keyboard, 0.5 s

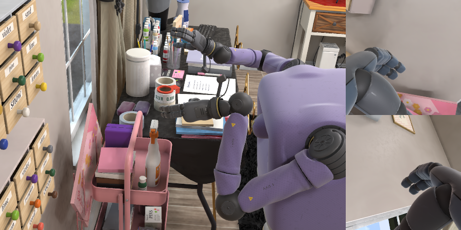R 37 579 1583, -98 -6 20, -9 -74 -67, 83, tips 17 -11 104, 26 92 107, 7 92 107. L 49 660 1213, -50 39 78, 82 -8 57, 83, tips 17 11 104, 26 -92 107, 7 -92 107. Camera 1817, 2 50 87, 100 -5 0

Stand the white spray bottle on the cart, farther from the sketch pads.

R> a44 f71 s18 k40 l23
